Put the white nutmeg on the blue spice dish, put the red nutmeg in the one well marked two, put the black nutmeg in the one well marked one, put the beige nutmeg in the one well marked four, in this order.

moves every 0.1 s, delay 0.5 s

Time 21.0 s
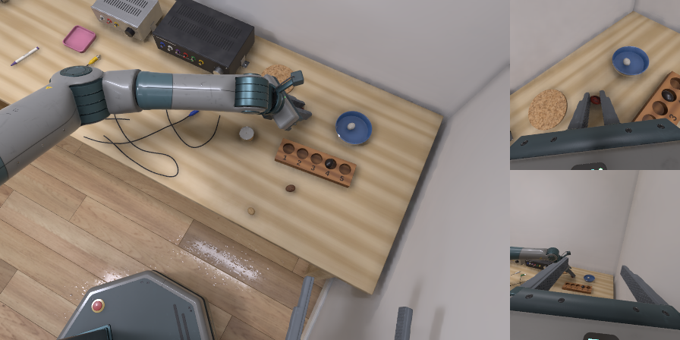C571 R535635249529508595595503470128e473691145 L532717365552580528548500412024e411658343

L497472451499500502507
L497484441
L497493441
L497501448
L497504459500500501500
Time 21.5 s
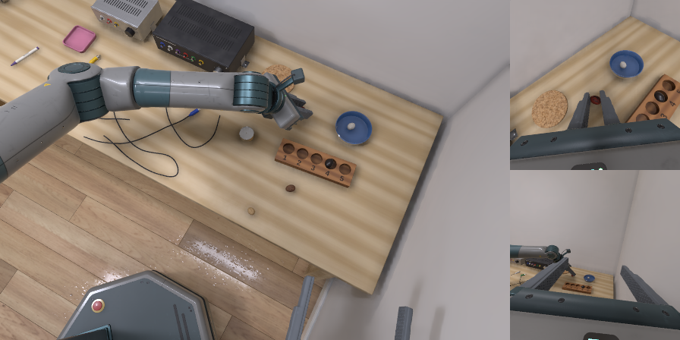C571 R535635249529508595595502470128e473691145 L532709361552580529548500412024e411655344

L498504474
hold
hold
hold
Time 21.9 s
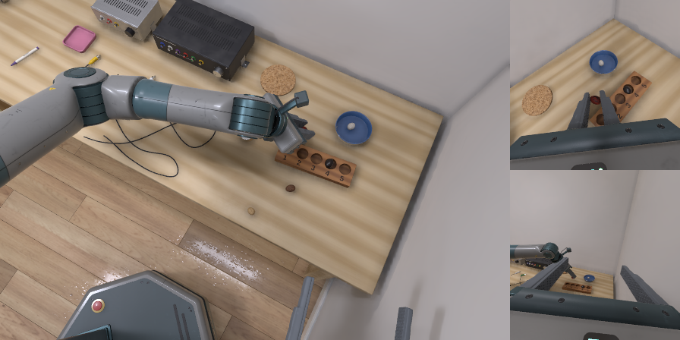C571 R535635249529508595595503470128e473691145 L531706341551581528548500412024e414659341

hold
hold
L499507499
L499515499
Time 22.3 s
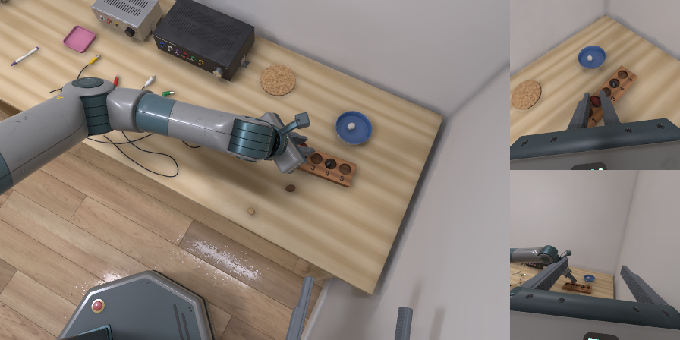C571 R535635249529508595595503470128e473691145 L531707335551582528548500412024e415661339

L499519498
L500515499
L500508499
L500502499500500500513
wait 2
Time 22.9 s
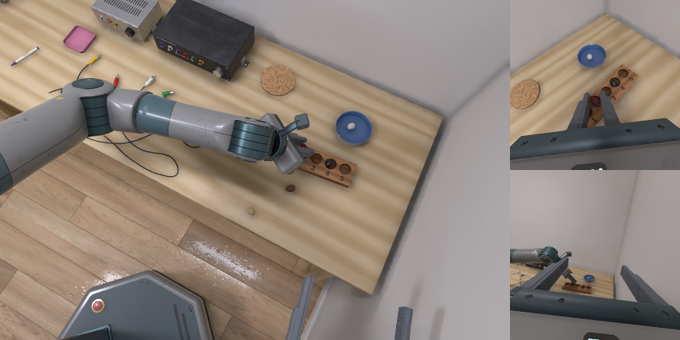C571 R535635249529508595595503470128e473691145 L531710335550582528548500412024e415663338

L499499499
hold
hold
hold
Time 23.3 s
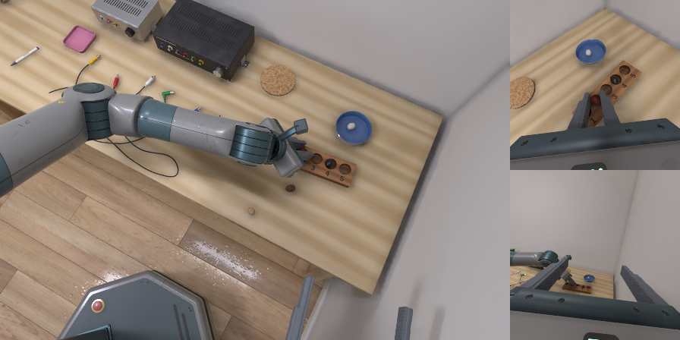C571 R535635249529508595595503470128e473691145 L531714335550582528548500412037e414664337

hold
hold
L499491499497496504500
L499485498493492508497
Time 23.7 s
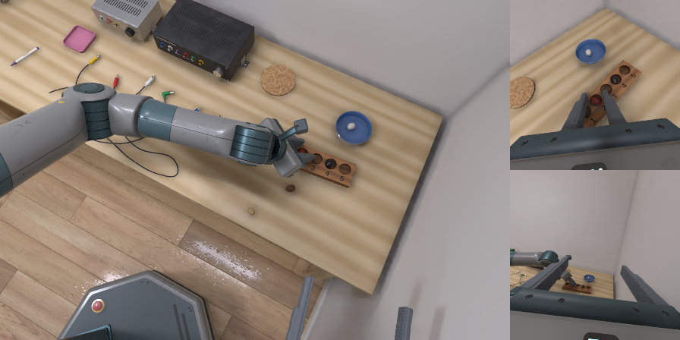C571 R535635249529508595595503470128e473691145 L531714335550582528548500412037e414664337

L502481497489489512500
L503485497488488514500
L506488497488487515500
L508491496488487515496
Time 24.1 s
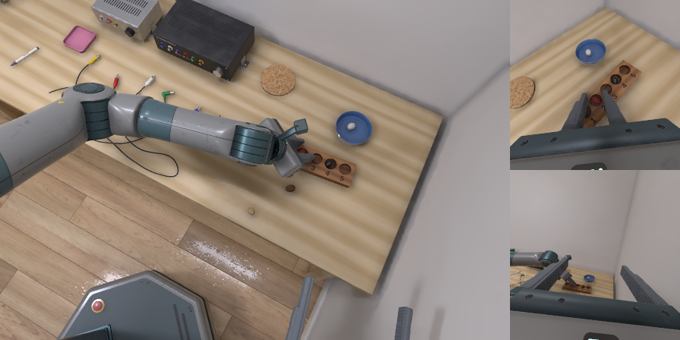C571 R535635249529508595595503470128e473691145 L531714335550582528548500412037e415664337

L509495495488487515500
L510497495488487515500
L511501495488486515500
L512503494488487514500
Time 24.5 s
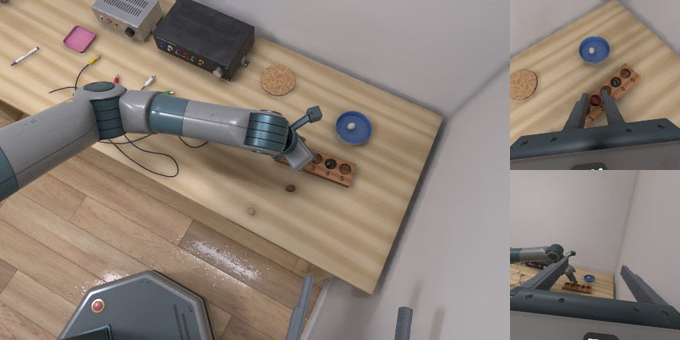C571 R535635249529508595595503470128e473691145 L531709335535591522559497419034e427660335

L512509493490489512500
L511514493493492509500
L508515494496495505500
L505512496
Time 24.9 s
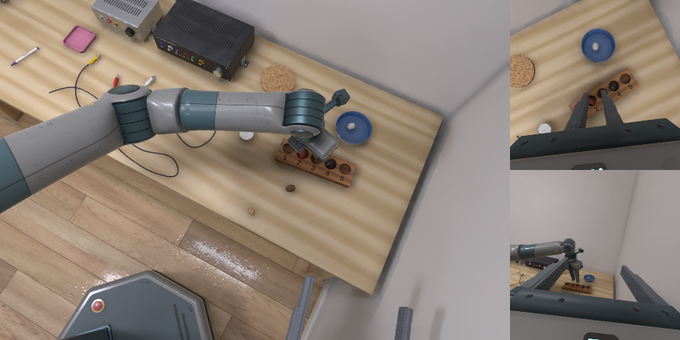C571 R535635249529508595595503470128e472691145 L535708334515598512572497430030e443655329

L505506496
L507501494
L509500492
L510500491
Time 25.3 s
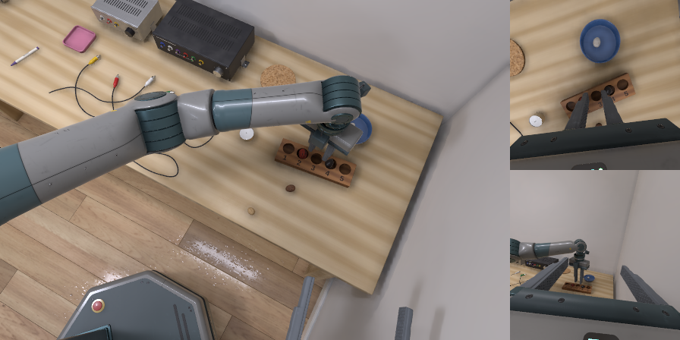C571 R535635249529508595595503470128e472691145 L539712332500600500580500440030e455650322

L508497492
L506495494
L507494494
L509494492
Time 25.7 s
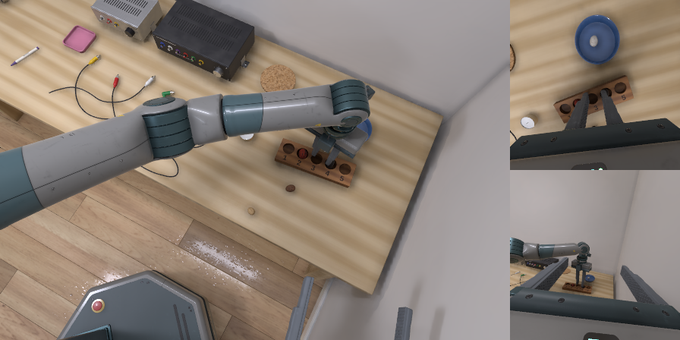C571 R535635249529508595595502470128e472691145 L542714330500600500581500441030e458649320

L507496492
hold
hold
hold
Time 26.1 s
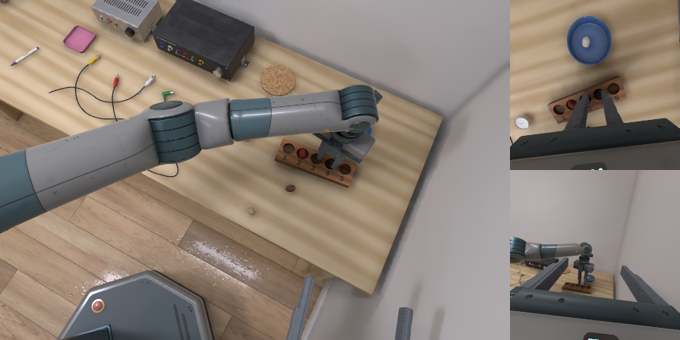C571 R535635249529508595595503470128e472691145 L545713328500600500581500441030e461648318

hold
hold
L499499500
hold
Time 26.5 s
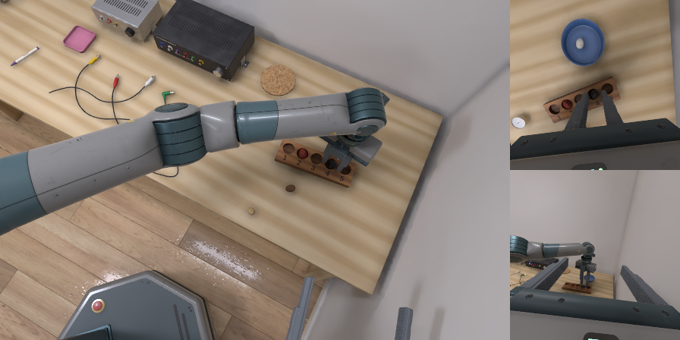C571 R535635249529508595595503470128e472691145 L547712326500600500581500441030e463647316

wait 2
L499504499
L498509499
L498510498
L498507499
L499503499
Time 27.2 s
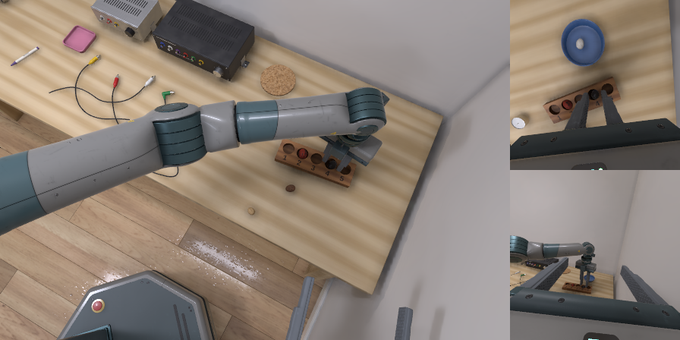C571 R535635249529508595595503470128e472691145 L547713326500600500581500441030e463647316

hold
hold
L499501499500500500497
hold
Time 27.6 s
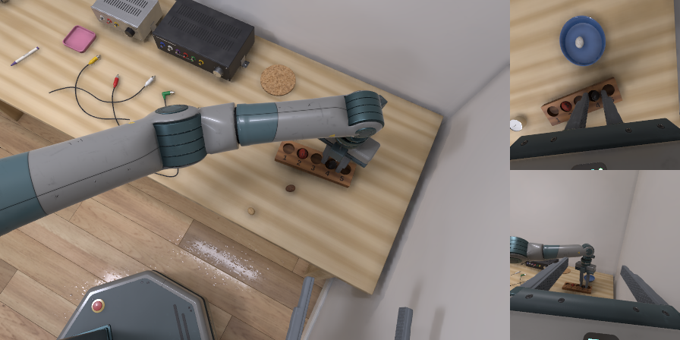C571 R535635249529508595595503470128e472691145 L547716326500600500581500441030e462648315

L499501499500500500497
hold
L499501499500500500497
hold
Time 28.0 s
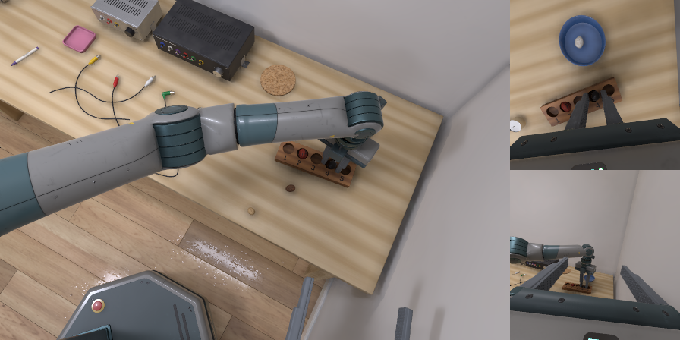C571 R535635249529508595595503470128e472691145 L547716326500600500581500441027e462648315

L499501499500500500497
hold
L499501499500500500497
hold
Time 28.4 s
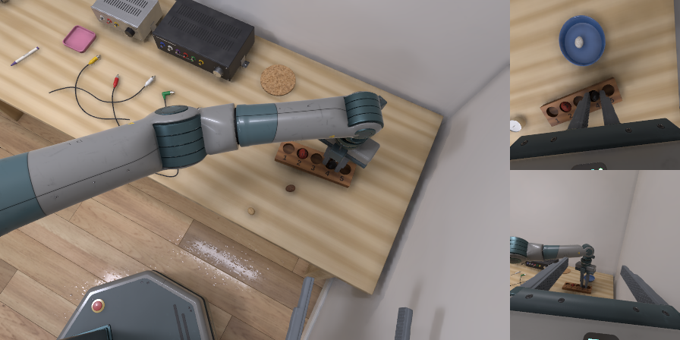C571 R535635249529508595595503470128e472691145 L547716326500600500581500441021e462648315

hold
L498492499500500500496
L496484500500500500508
L487475505
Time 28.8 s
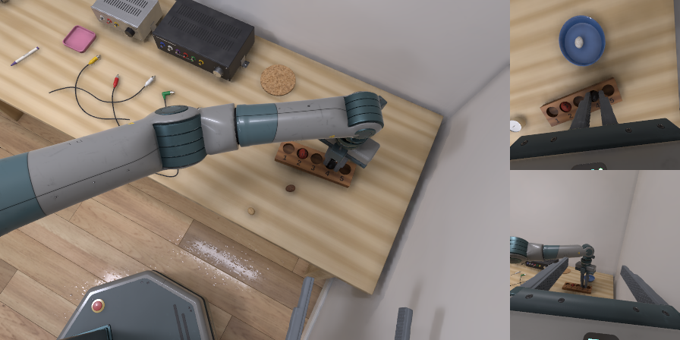C571 R535635249529508595595503470128e472691145 L547716326500600500581500441019e463647315

L475474511
L461481517e467505534
L451490521e458507538
L448497522
L451500520
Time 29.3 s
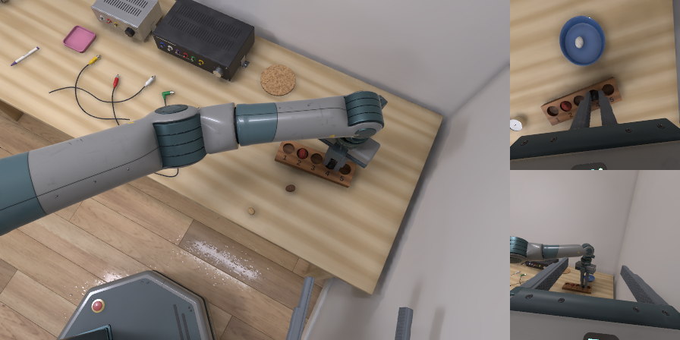C571 R535635249529508595595503470128e472691145 L547713326500600500581500441018e461647318

L461506515
L471511511
L483510505
hold
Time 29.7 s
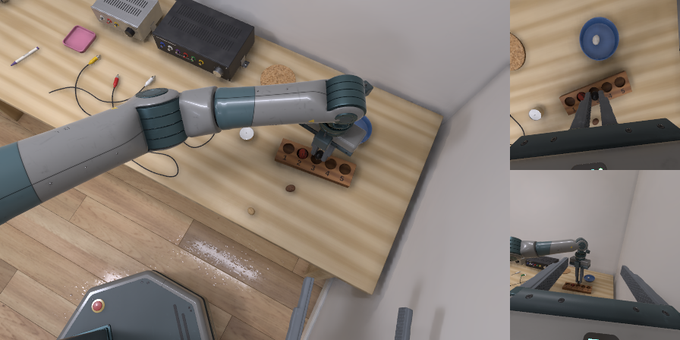C571 R535635249529508595595503470128e473691145 L534707332501600501581500441018e446650330

hold
hold
L499504500
L499510500
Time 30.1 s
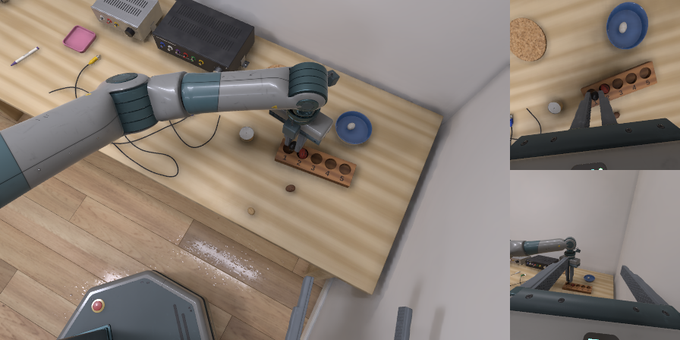C571 R535635249529508595595503470128e473691145 L521710337500600500581500441018e435653336

L499513499
L500511499
hold
L499501498500500500510
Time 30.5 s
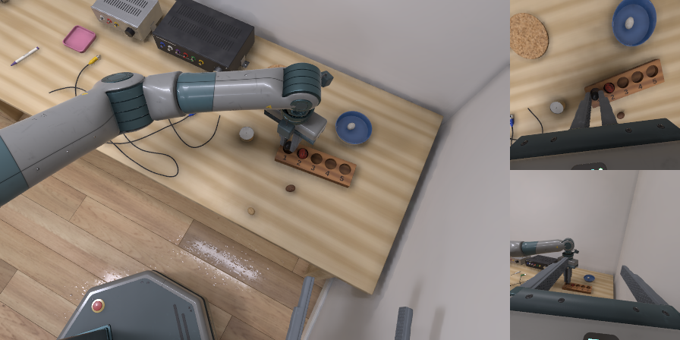C571 R535635249529508595595503470128e473691145 L520711338500600500581500441018e435653336

L499499498500500500507
hold
hold
hold
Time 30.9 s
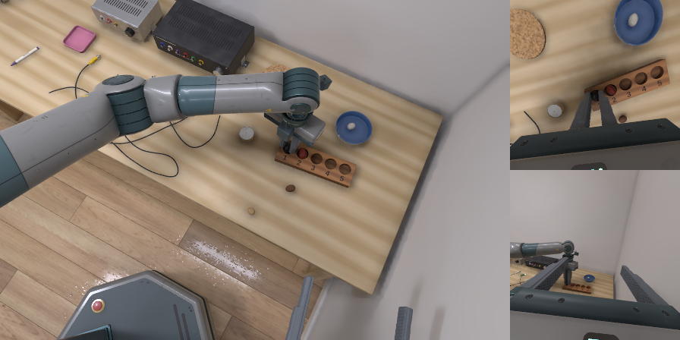C571 R535635249529508595595503470128e473691145 L520715338500600500581500441018e435654335

hold
hold
hold
L500498499
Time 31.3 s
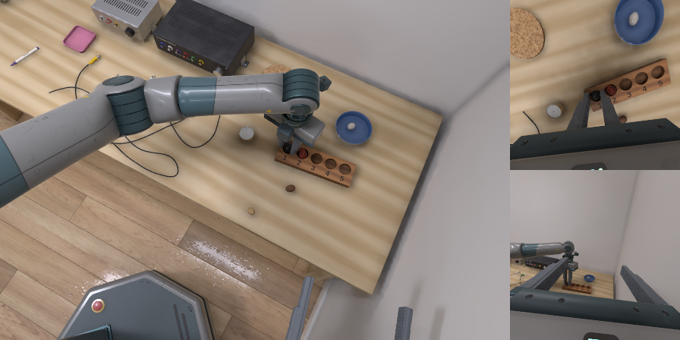C571 R535635249529508595595503470128e473691145 L520715338500600500581500441025e435654335

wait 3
L498483496501502498500
L495467493502505497500
L490458485504511493500
L485463478506515491504
L480475471507518489500
L479484467507519488508e467509510
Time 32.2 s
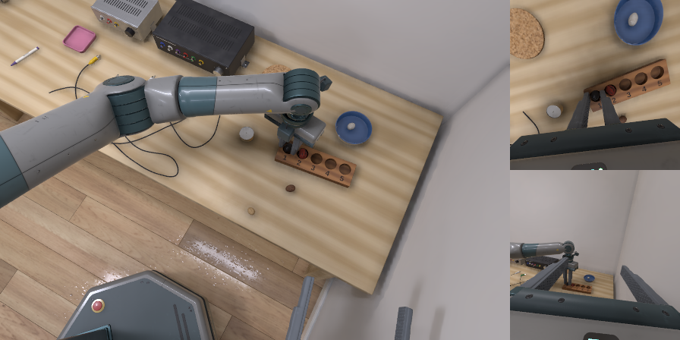C571 R535635249529508595595503470128e473691145 L520714338500600500581500441025e435654335

L478493466507519488500
L478497465507519488504
L478498466507519488500
L478498465507519488504
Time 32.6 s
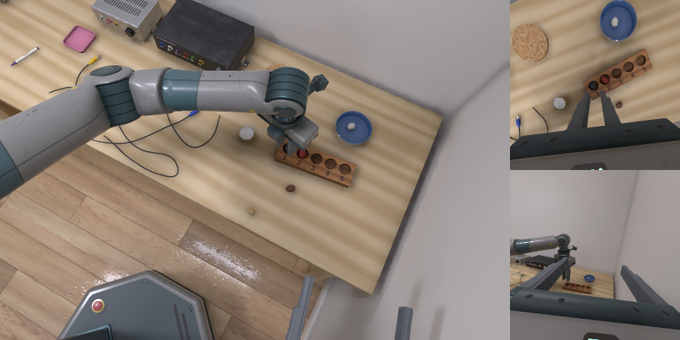C571 R535635249529508595595503470128e473691145 L516702331511599506570497429029e427653341

L478498464506519489500
L477498462506519489500
L476500461507519489500
L476504460507518489500
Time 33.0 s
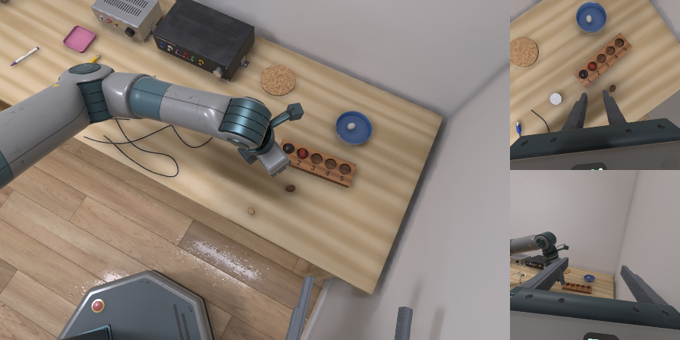C571 R535635249529508595595503470128e473691145 L509700320527596511552495415037e414656343

L480511465505514491500
L486518473
L492515484501504498500
L497508492
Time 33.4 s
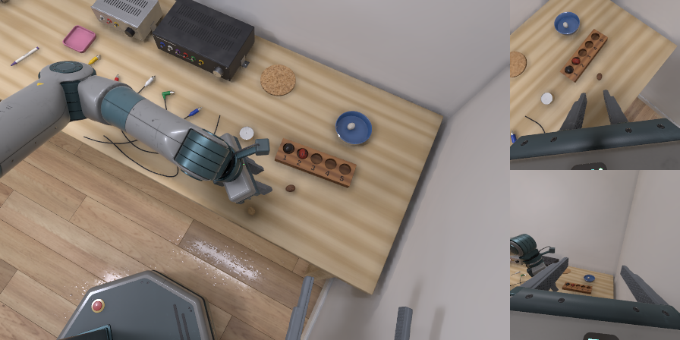C571 R535635249529508595595503470128e473691145 L501700307543590511530497405041e403657345

hold
hold
hold
L499499499
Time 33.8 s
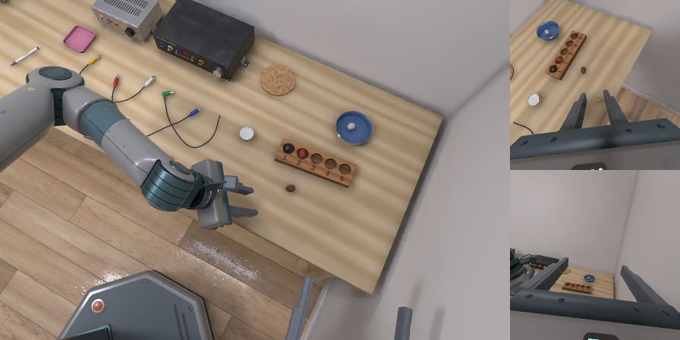C571 R535635249529508595595503470128e473691145 L496705297551586509518500402041e397661343

hold
L499500499
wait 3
L502509500
L505519501
L506526501
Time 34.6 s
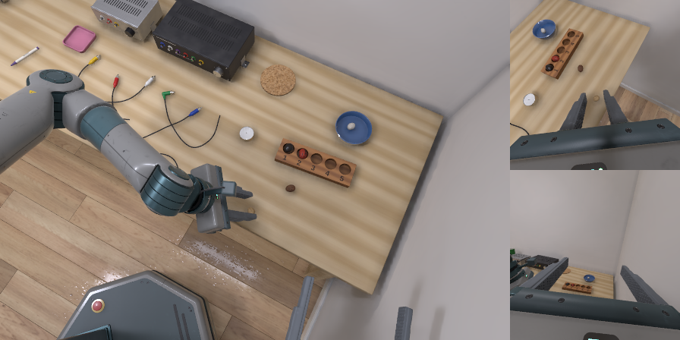C571 R535635249529508595595503470128e473691145 L496705297551586509517500402041e396662343

L506525501
L504519500
L502514499
L501508499
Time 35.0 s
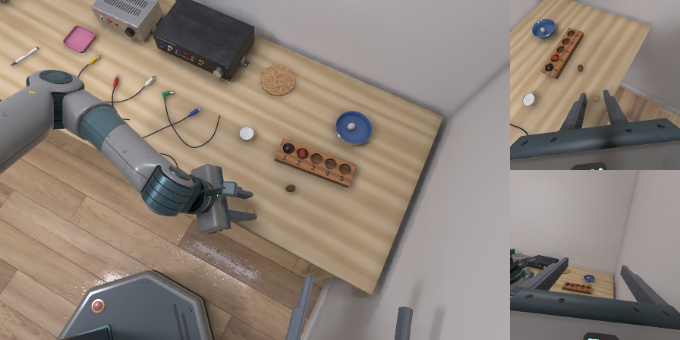C571 R535635249529508595595503470128e473691145 L496708297551586509517500402041e396663342

L500503499
hold
L499499499500500500460
hold
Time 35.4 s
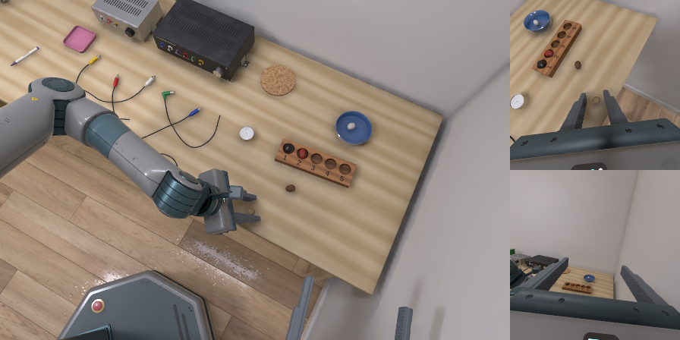C571 R535635249529508595595503470128e473691145 L498716298551586509517500402041e395665340

hold
hold
hold
hold
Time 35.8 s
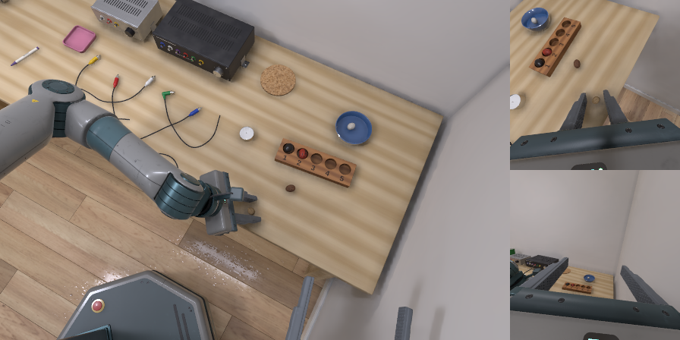C571 R535635249529508595595503470128e473691145 L498717297551586509517500401040e395666340

L504485502500500499507
L510472505
L523465513500500498500
L535471519500500498507
L546481526501500498500
L552490528501500497500e530492500
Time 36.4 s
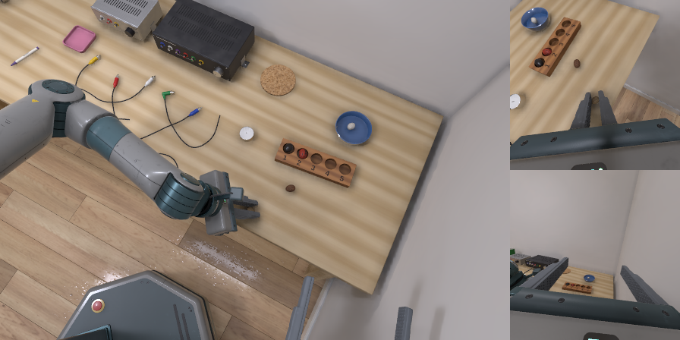C571 R535635249529508595595503470128e473691145 L498717297551586509517500401018e395665340

L553495530501500497500
L553497530501500496500
L553497530501500496500
L552498529501500496500
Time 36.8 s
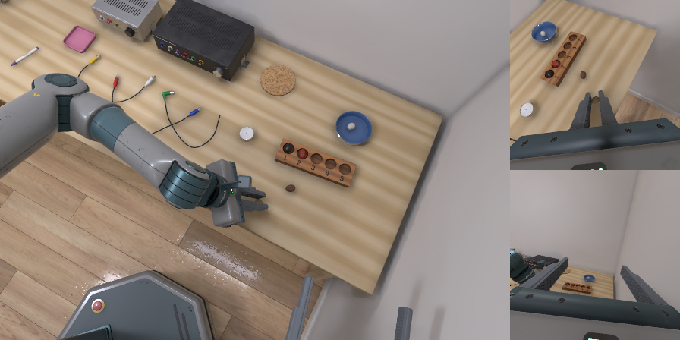C571 R535635249529508595595503470128e473691145 L507707303552585509517500402018e402662342

L549499527
L545500525501500497500
L538502521
L530504517
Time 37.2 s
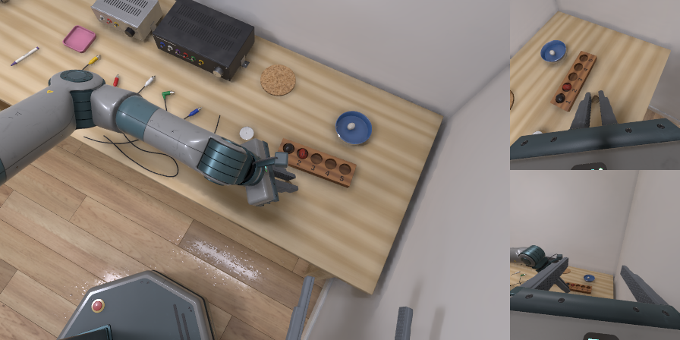C571 R535635249529508595595503470128e473691145 L525706313555583509517500401018e413660341

L518504510
hold
hold
hold
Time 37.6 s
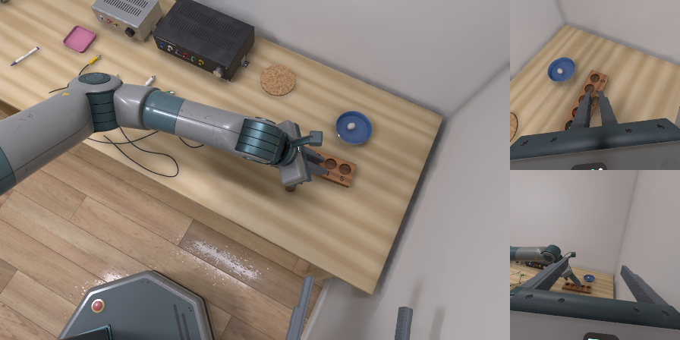C571 R535635249529508595595503470128e473691145 L542706324557581510517500401018e423658338

hold
hold
L499507498
L499514498
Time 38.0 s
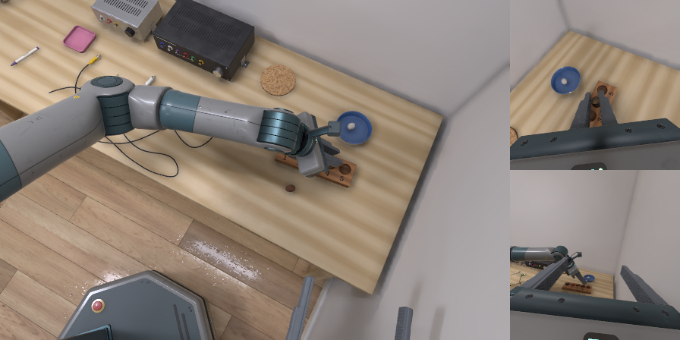C571 R535635249529508595595503470128e473691145 L549707328558581510517500401018e426658337

L499518498
L499514499
L499508499
L499502499500500499513
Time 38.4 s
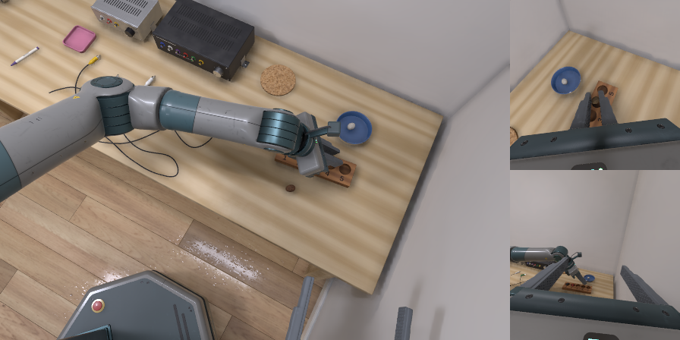C571 R535635249529508595595503470128e473691145 L549708327558581510517500401018e426658337

hold
hold
hold
hold
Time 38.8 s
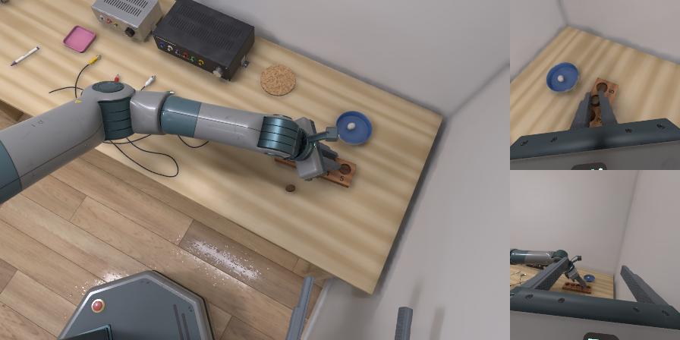C571 R535635249529508595595503470128e473691145 L549713327558581510517500401018e426661335

hold
hold
hold
hold
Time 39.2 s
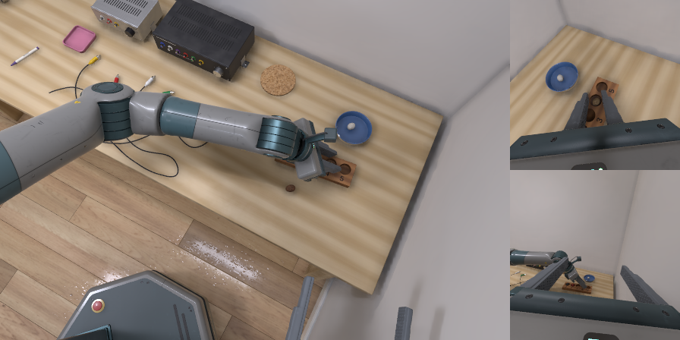C571 R535635249529508595595503470128e473691145 L549714327559580510517500401031e425661335

hold
hold
hold
L497485499
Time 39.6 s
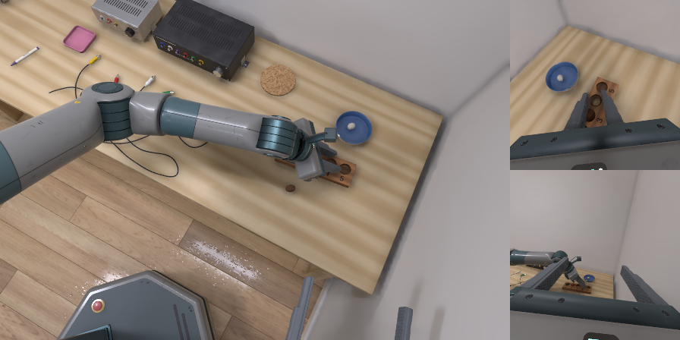C571 R535635249529508595595503470128e473691145 L549714327559580510517500401031e425661335

L495470499500500500523
L489455498
L484449496500500501540
L479450495500500501540
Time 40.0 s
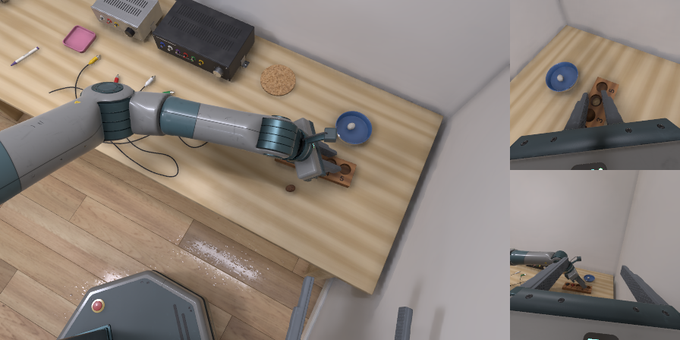C571 R535635249529508595595503470128e473691145 L549714327559580510517500401031e425661335

L477454495500500500540
L478462496500500500540
L481469496500500500538
L488480497
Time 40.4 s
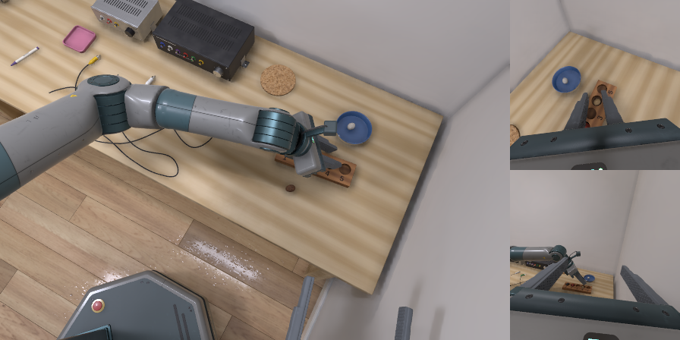C571 R535635249529508595595503470128e473691145 L546701327559580510517500401031e424657339

L494490497
hold
hold
hold
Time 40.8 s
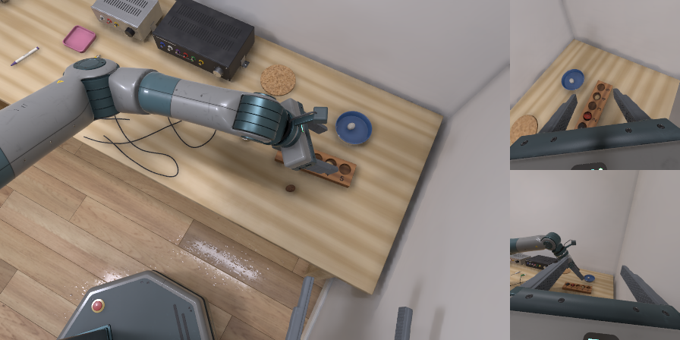C571 R535635249529508595595503470128e473691145 L538687326559580511517500402110e420652344

hold
hold
hold
L500498499
